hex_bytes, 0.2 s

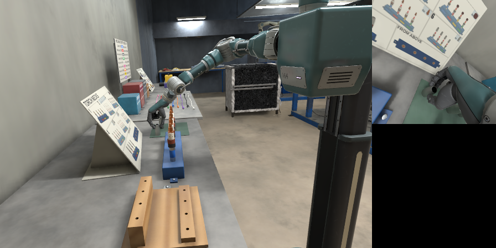R -162 328 1089, -1 100 0, -100 -1 3, 18, tips 15 29 124, 24 63 125, 6 62 125, -10 40 66, -21 39 59. Base. Camera 1180, -2 29 96, 100 5 0

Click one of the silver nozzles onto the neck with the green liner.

800800800800800800F958028167F97F47F07F48007EC7FB8008007F38008007E6800800800
